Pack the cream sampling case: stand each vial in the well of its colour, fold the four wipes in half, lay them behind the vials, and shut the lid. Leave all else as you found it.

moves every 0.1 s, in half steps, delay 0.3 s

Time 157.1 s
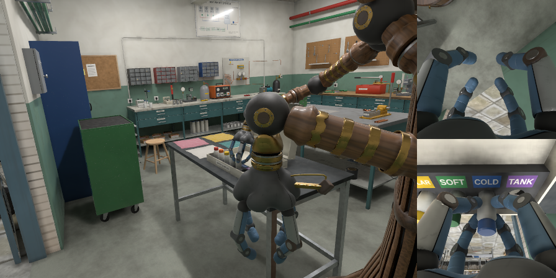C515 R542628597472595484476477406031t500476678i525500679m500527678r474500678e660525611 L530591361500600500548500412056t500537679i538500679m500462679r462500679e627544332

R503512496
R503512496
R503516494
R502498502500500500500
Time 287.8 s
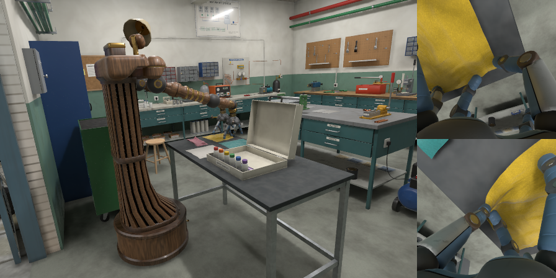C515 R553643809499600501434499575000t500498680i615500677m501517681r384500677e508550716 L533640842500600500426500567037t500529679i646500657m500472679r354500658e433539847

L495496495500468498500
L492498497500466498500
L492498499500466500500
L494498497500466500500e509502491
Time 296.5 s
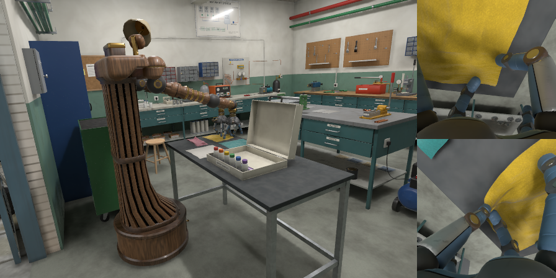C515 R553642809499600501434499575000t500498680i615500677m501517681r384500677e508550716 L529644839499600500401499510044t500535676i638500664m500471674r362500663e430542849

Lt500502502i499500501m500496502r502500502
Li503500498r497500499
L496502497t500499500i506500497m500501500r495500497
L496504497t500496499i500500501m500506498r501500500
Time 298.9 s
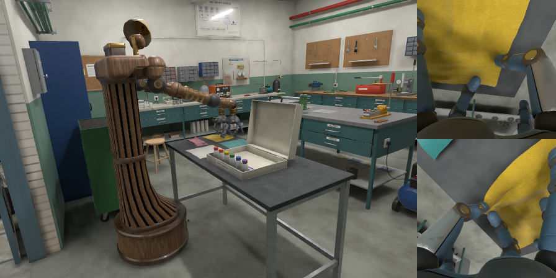C515 R554641808499600501434499575017t500484680i630500670m500521676r371500670e508550715 L529644839499600500401499510051t500537677i631500669m500467677r368500668e430542849

R492482483500482500500i503500497 L494480499t500499500
R491490482500474500500i502500498m500499500r497500497 L492480499498498500500m500501500
R487494482500472500500i503500497 L488482496498494500500
R485494480500474500500i504500496 L484486496500490500500t500499500
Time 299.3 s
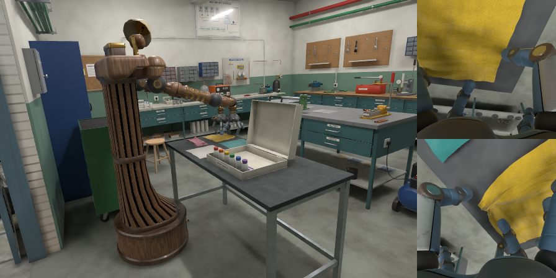C515 R553635806500600500430500572073t500453679i644500660m500546679r356500660e511548711 L528640839501600500401501510076t500549679i645500658m500453679r355500658e428540852

R483494479500474500500 L483490493500488500500
R483496477500474500500e509496483 L482492495500490500500
R485496480500474502500i504500496 L481492493500490500500
R487494480500474502500 L481492493500490500500e491496507
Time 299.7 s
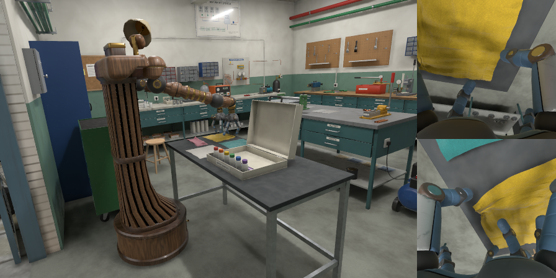C515 R551634802500600500417500556072t500454679i643500660m500546679r356500660e513549705 L526637839501600500400501505073t500546679i646500657m500454679r354500658e425539854

R485494480500474500500 L481494495500490500500e495496505
R485494480500476500500 L481494493500490500500
R485494480500474502500 L481492493500490500500
R485496480500474502500 L482492495500490500500
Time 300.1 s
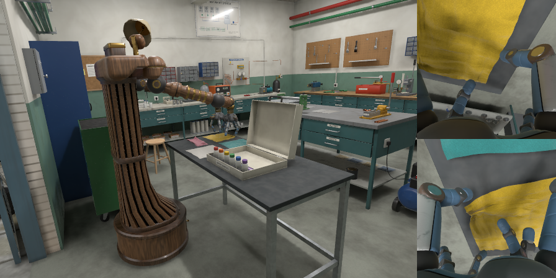C515 R547633798500600500407500538072t500454679i643500660m500546679r356500660e516548699 L522635837501600500400501497073t500546679i646500657m500454679r354500658e422538857

R485496480500474500500 L482494495498490500500
R485496480500474500500 L481494493498490500500
R485494480500474500500 L479492493500490500500
R485494482500474500500 L481492493500490502500
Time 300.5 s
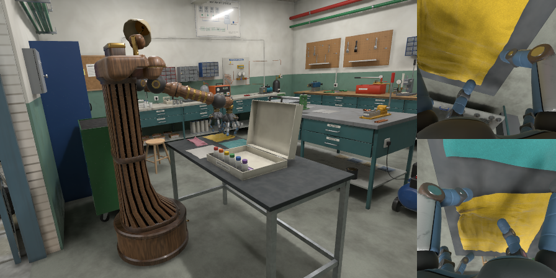C515 R544632794500600500402500518072t500454679i643500660m500546679r356500660e517549694 L518634837502600500401502489073t500546679i646500657m500454679r354500658e419537860

R485494480500474500500 L481494493500490502500
R485496480500474502500e504494488 L481494495500490500500
R485496480500474502500e504494486 L481494495500490500500
R487494482500476500500e504496488 L482494495500490500500
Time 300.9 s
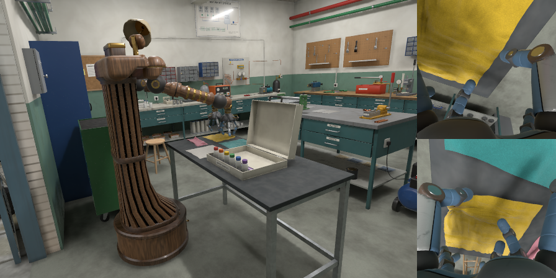C515 R541632790500600500400500498072t500454679i643500660m500546679r356500660e518549688 L514633835501600500402501481073t500546679i646500657m500454679r354500658e415537862

R486496484500478500500 L485494494500492500500
R490496484500482500500 L486494496500494500500e498498502
R492498489500488500500 L490496497500494500500e500498500
R495498493500494500500 L494496497e507498497
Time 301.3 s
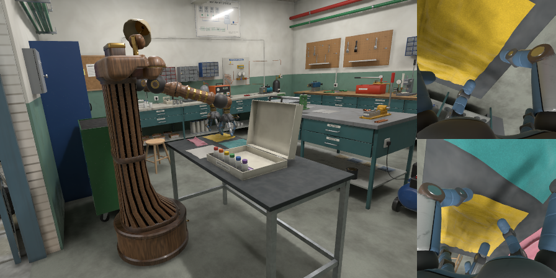C515 R538631786500600500402500478072t500454679i643500660m500546679r356500660e520548684 L510632835501600500404501473073t500546679i646500657m500454679r354500658e412537864

hold
R498498498
hold
hold
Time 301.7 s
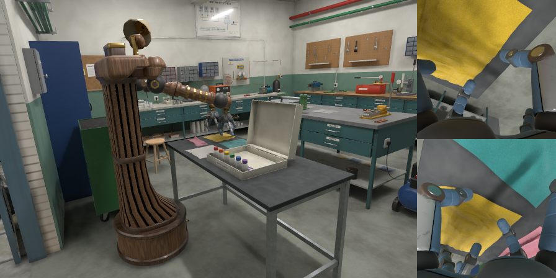C515 R537631784500600500404500470072t500454679i643500660m500546679r356500660e520547681 L509631834501600500405501470073t500546679i646500657m500454679r354500658e411536865

hold
hold
R498498500
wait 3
R498502502500498500500 L498502498
R497506506500496500500 L496506497
R497510508500494500500 L496510497500498502500
R496514512500494500500 L496514497500496502500
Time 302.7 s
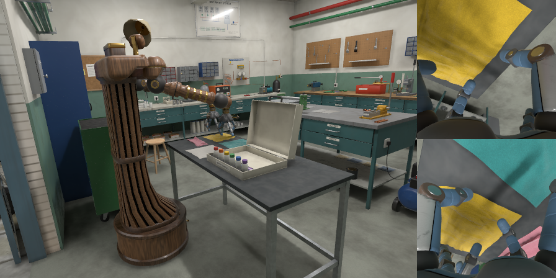C515 R537631784500600500404500471072t500454679i643500660m500546679r356500660e520547681 L509632834501600500405501470073t500546679i646500657m500454679r354500658e411536865

R496518514500492500500 L497518495
R496520514500490500500 L497520495500498500500
R496520514500492500500 L497520495500496500500
R496522514500492500500 L497520495
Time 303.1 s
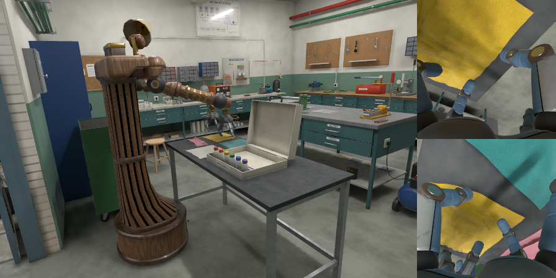C515 R537634787500600500406500466072t500454679i643500660m500546679r356500660e520548684 L508635834500600500405500469073t500546679i646500657m500454679r354500658e411538865

R497522508 L498518498
R498520502 L498516498
R498514498 L498512498
R498510498 L498506498
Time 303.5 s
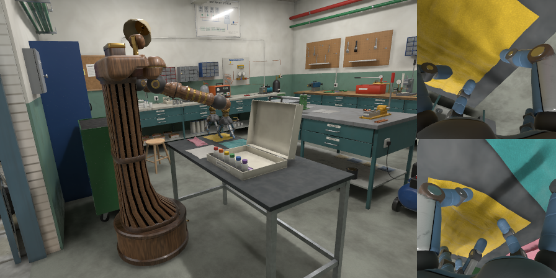C515 R536640790499600499408499460072t500454679i643500660m500546679r356500660e518551689 L508640833500600500406500467073t500546679i646500657m500454679r354500658e411542863

L498502498
hold
hold
hold
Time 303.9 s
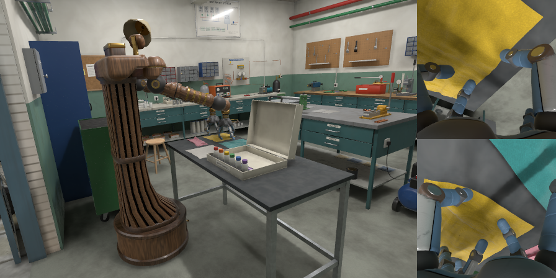C515 R536642790499600499408499460072t500454679i643500660m500546679r356500660e517552689 L508642833500600500406500467073t500546679i646500657m500454679r354500658e412543863

hold
R498502498 L498502500
R498504498 L498504500
R498506498 L498506498
R500504498 L498504498
R498506498 L498506498
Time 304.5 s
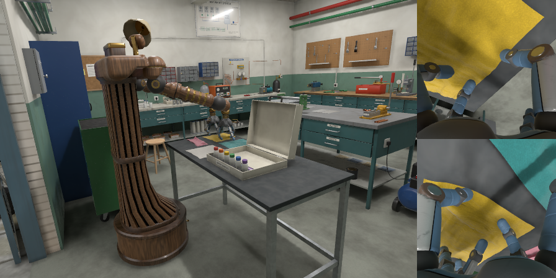C515 R536643790499600500408499460072t500454679i643500660m500546679r356500660e517552689 L508643833500600500406500467073t500546679i646500657m500454679r354500658e411543863

hold
L498504498500500502500
Rt500500501
hold
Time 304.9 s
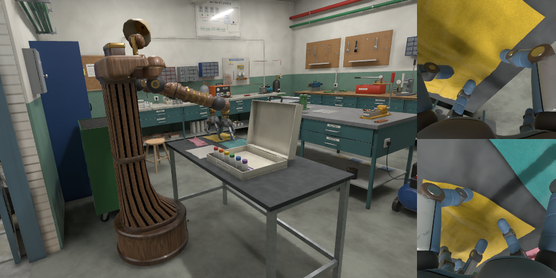C515 R536643790500600500408500460072t500454678i643500660m500546679r356500660e517553689 L508643833500600500406500467072t500546679i646500657m500454679r354500658e412544863

Rt500501500i502500498m500497500r498500498 L498504498
Rt500505499i499500500m500491498r501500501 Lm501501500
Rt500506498i495500504m500489497r506500505
R498504498t500511496i495500504m500483494r506500505 Lt500495500m500505500
R496504497t500518493i496500503m500478491r507500505
Rt500518493i497500502m500479491r507500505 Lt500495500
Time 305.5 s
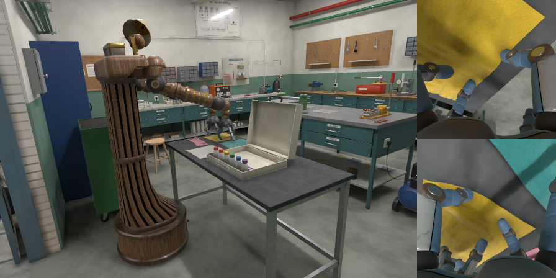C515 R536643790500600500408500460071t500455679i642500662m500546679r357500660e517553689 L508643833500600500406500467072t500546679i646500657m500454679r354500658e412544862

R498498498500500500500t500494504i512500490m500510506r491500492 L498498498500500500500t500495500m500499500
Rt500492507m500512509 Lt500495500
Rt500493506m500511508 Lt500495500
Rt500500503m500501503 Lt500495500
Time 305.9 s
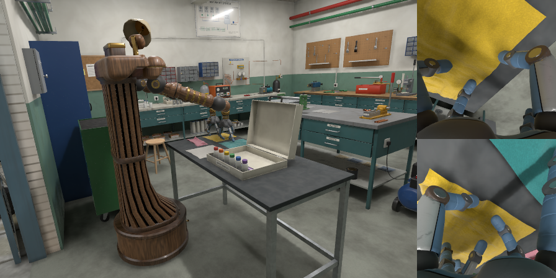C515 R536644790500600500408500460031t500472672i632500669m500522670r365500667e517553689 L509643833500600500406500467066t500542679i646500657m499456679r354500658e412544863

Rt500504501m500498502r499500499 Lt500494500
Rt500505500m500497501 Lt500494500
Rt500506500m500496501 Lt500494499
Rt500505500m500495500 Lt500494499
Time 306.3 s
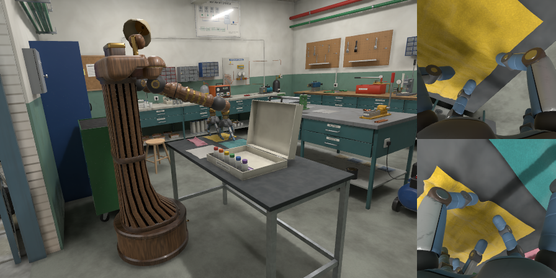C515 R536643790500600500408500460045t500466678i643500660m500531678r354500658e517553689 L508643833500600500406500467061t500536679i646500657m500455679r354500658e412544863

Rt500505500m500501500 Lt500495500
Rt500505500m500501500 Lt500496500
Rt500505500 Lt500496500
Rt500505500 Lt500495500
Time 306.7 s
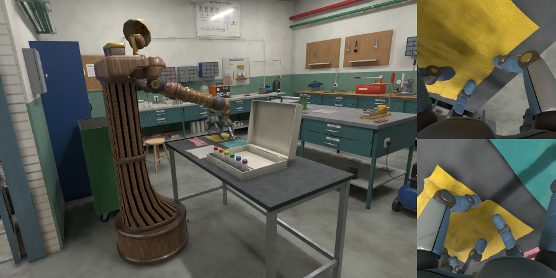C515 R536643790499600500408499460037t500472679i644500660m500529679r354500658e517553689 L508643833500600500406500467054t500529679i646500657m500455679r354500658e412544862

Rt500506500 Lt500495500
Rt500506499 Lt500495500
Rt500507499 Lt500495500
Rt500507499 Lt500495500
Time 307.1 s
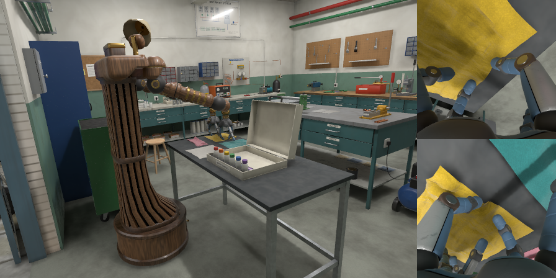C515 R536643790500600500408500460035t500476680i644500660m500531679r354500658e517553689 L508643833500600500406500467049t500524679i646500657m499455678r354500658e412544862

Rt500505500 Lt500495500
Rt500505500 Lt500494500
Rt500505500 Lt500494500
Rt500506499 Lt500494499
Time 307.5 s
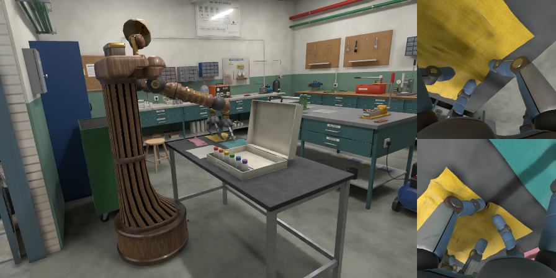C515 R536643790500600500408500460026t500484679i644500660m500531679r354500658e517553689 L508643833500600500406500467042t500517679i646500657m499455678r354500658e412544862

Rt500507499 Lt500494499
Rt500506499 Lt500494499
Rt500505500 Lt500495500
Rt500506501 Lt500495501
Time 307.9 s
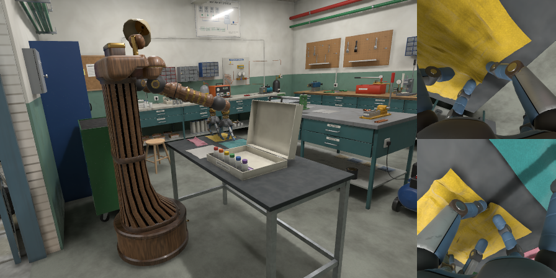C515 R536643790500600500408500460023t500488680i644500660m500531679r354500658e517553689 L508643833500600500406500467036t500511679i646500657m500455678r354500658e412544862

Rt500507499i502500498m500493498r501500501 Lt500495501
Rt500512491i499500501m500481491r506500505 Lt500492495i497500503m500512497r503500503
Rt500519485i495500504m500471485r508500506 Lt500485489i493500506m500523492r507500506
Rt500516487i492500507m500475486r508500506 Lt500482485i492500506m500530487
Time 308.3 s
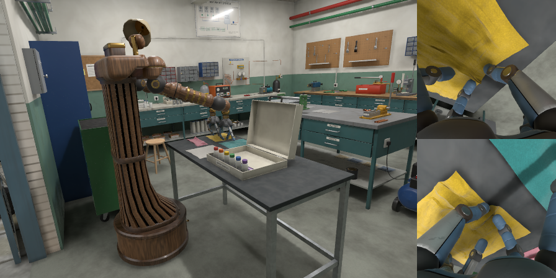C515 R536643790500600500408500460015t500496680i644500660m500531679r354500658e517553689 L508643833500600500406500467030t500504680i646500657m500455678r354500658e412544863

Rt500514490i491500507r508500506 Lt500486492i492500506m500523490r508500506
Ri492500506r508500506 Lt500491497i492500506m500513494r508500506
Ri492500506r508500505 Li492500505r508500506
Rr508500505 Lt500492496i492500505m500514494r508500505
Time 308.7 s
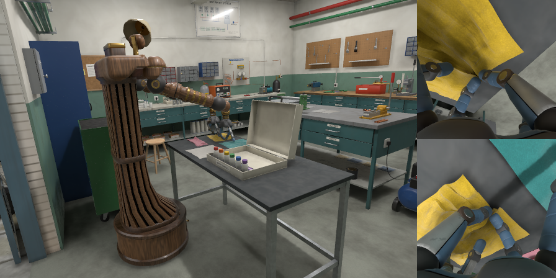C515 R536644790500600500408500460000t500502676i638500665m500521675r362500664e517553689 L509643833500600500406500467000t500489670i639500663m500476671r360500663e412544862

Rr508500505 Li492500505r508500505
Ri499500500r508500505 Li492500505r508500505
Rr509500505 Li492500505m500516492r508500505
Rr509500504 Li491500504r508500504
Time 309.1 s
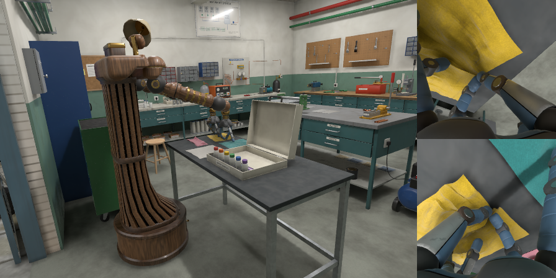C515 R536644790500600500408500460000t500502676i630500670m500521675r370500669e517553689 L508643833500600500406500467000t500488672i631500669m500474673r368500669e412544863

Ri496500502r507500503 Li492500504r505500502
Ri493500504 Li494500503r503500501
Ri493500504 Lr504500501
Ri494500503 Lr504500502
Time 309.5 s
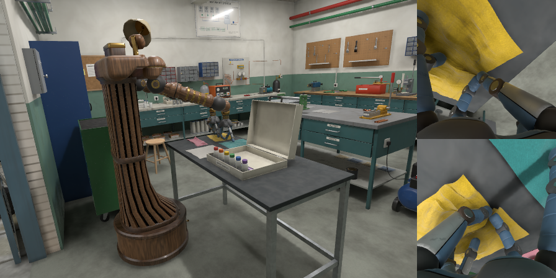C515 R536644790500600500408500460000t500502676i628500671m500521675r380500675e517553689 L508643833500600500406500467000t500488672i622500674m500474674r378500675e412544863

L498500500
R498502498i497500501 L498502500
R498506498i497500501
R498506498i497500501 L498504500
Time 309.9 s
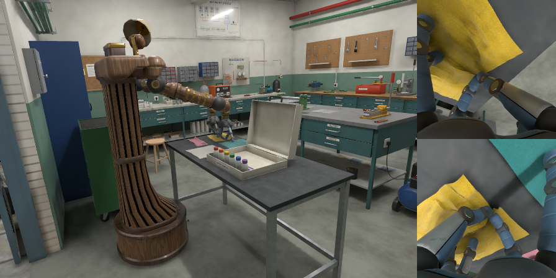C515 R536644790500600500408500460000t500502676i620500676m500521675r384500676e517553689 L508643833500600500406500467000t500488672i616500677m500474674r384500677e412544863

R498508500i497500501
hold
Rt500514490
hold
hold
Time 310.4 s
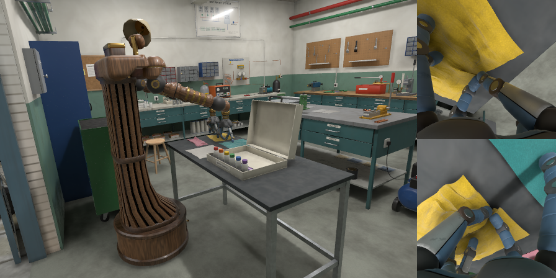C515 R536644790500600500408500460000t500502676i617500677m500521675r384500676e517553689 L508644833500600500406500467000t500488673i616500677m500474674r384500677e412544862

R498506498
L500502498
hold
L498502498
L498504500
R498504500
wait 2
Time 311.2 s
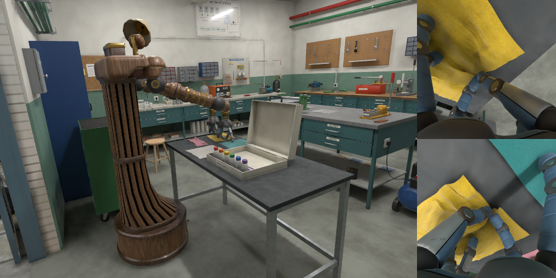C515 R536644790500600500408500460000t500502676i616500677m500521675r384500676e517553689 L508644833500600500406500467000t500488673i616501677m500474674r384500677e412544862

R498502498 L498498498
R498496498 L498494498
R500490500 L496488497
R500484500 L496482497
R498476500 L496476497
R500474498 L497474495
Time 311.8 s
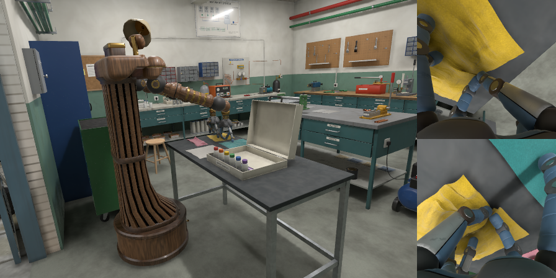C515 R536644790500600500408500460000t500502676i616500677m500521675r384500676e517553689 L508644833500600500406500467000t500488673i616500677m499474674r384500677e412544862

R502476498 L496474497
R500480498 L496480497t500513507i530500480m501496505r470500480
Lt500514508
Lt500516505m500497504
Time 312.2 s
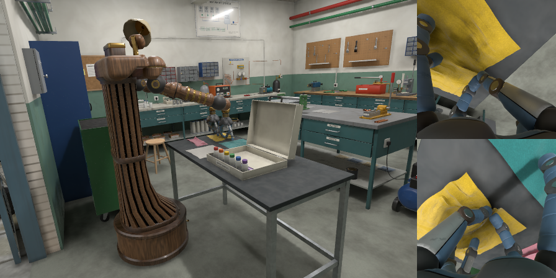C515 R537639791500600500408500460000t500502676i616500677m500521675r384500676e517551689 L508639833500600500406500467000t500488673i616500677m499474674r384500677e411542864

R498498498 L498498498m500502501r490500492
Lm500504500
Lm500505500
Lm500505500
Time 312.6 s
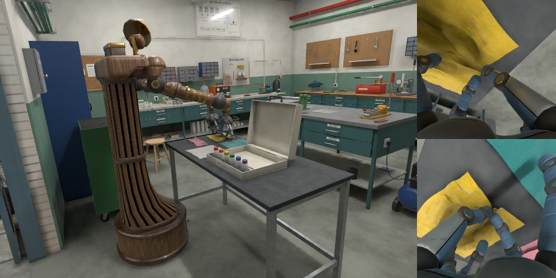C515 R537637791500600500408500460000t500502676i616500677m500521675r384500676e518550689 L508637833500600500406500467012t500502679i644500659m500471679r356500659e411541864

Lm500505500
Lm500505500
Lm500505500
Lm500505500
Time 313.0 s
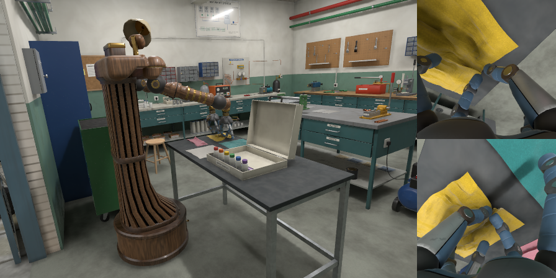C515 R537637790500600500408500460000t500502676i616500677m500521675r384500676e518550689 L508637833500600500406500467010t500506679i645500657m500476679r354500657e411541864

Lm500505500
Lm500505500
Lt500512500m500500499
L502498498t500516501m500493500
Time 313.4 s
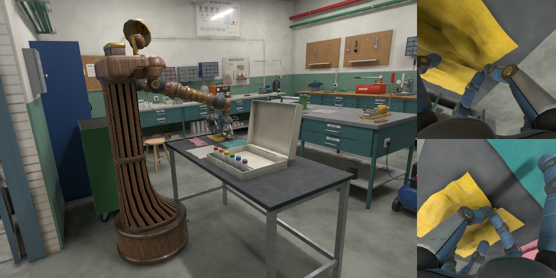C515 R537637790500600500408500460000t500502676i616500677m500521675r384500676e518550689 L508637833500600500406500467004t500506679i645500657m500482679r354500657e411541864

R500498500500502500500 L504498499t500520501m500487500
R502498500500504500500 L508498499500498500500t500519500m500483500
R502498498500506500500 L510498500t500514499m500486500
R500498498500506500500 L510498500
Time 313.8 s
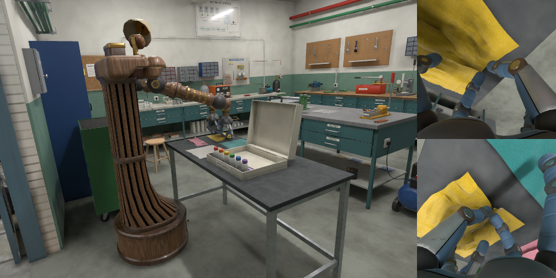C515 R537637791500600500408500460000t500502676i616500677m500521675r384500676e518550689 L508637833500600500406500467017t500518679i645500657m500481678r354500657e411541864

R500500498500506500500 L512496500500498500500t500503500
R502500500500506500500 L512496498
R502498500500506500500 L512498498502498500500
R502498500502506498500 L512498500
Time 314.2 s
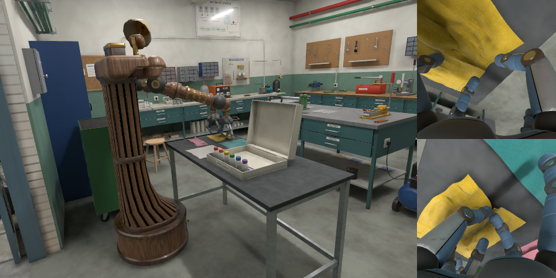C515 R537637791500600500407500464000t500502676i616500677m500521675r384500676e518550689 L511637833500600500406500466048t500534678i645500657m500466679r354500657e413542863

R502498498502506498500 L512498500500498500500
R502498498500506500500 L512502500
R500498500500506500500 L508506499
R500498500500504500500 L502508498
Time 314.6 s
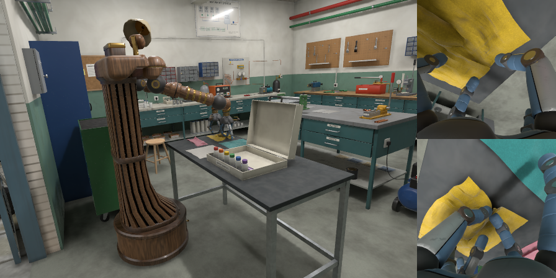C515 R538637791500600500405500469000t500502676i616500677m500521675r384500676e517551689 L514637833500600500406500465050t500534679i645500657m500465679r354500657e416542861

R500498500500504500500 L500508500
R500498500 L498506498
R498498498500502500500
R498498498
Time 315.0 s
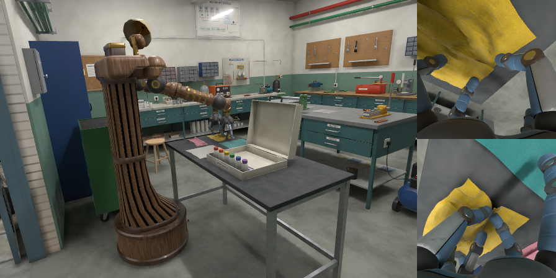C515 R539637791500600500404500472000t500502676i616500677m500521675r384500676e517551690 L515639833499600500407499464050t500534679i645500657m500465679r354500657e417543859

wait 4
L500498500
hold
L498498500
hold
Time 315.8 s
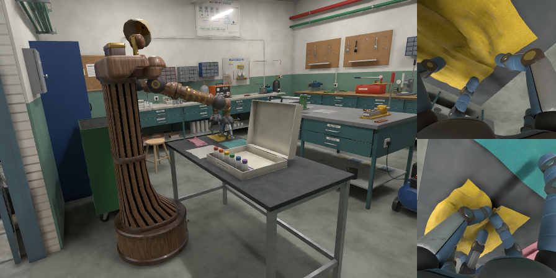C515 R539637792500600500404500474000t500502676i616500677m500521675r384500676e517551690 L515639833500600500407499464050t500534679i645500657m500465679r354500657e417543859

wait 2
L498506498
L498514498
L498516498
L498514500
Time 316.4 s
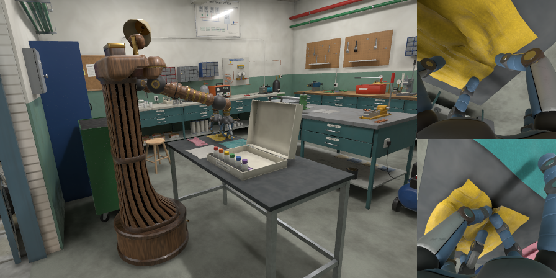C515 R539637792500600500404500474000t500502676i616500677m500521675r384500676e517551690 L516639834500600500407500464050t500534679i645500657m500465679r354500657e417544859

L498510498
L498506498
L498504498
hold
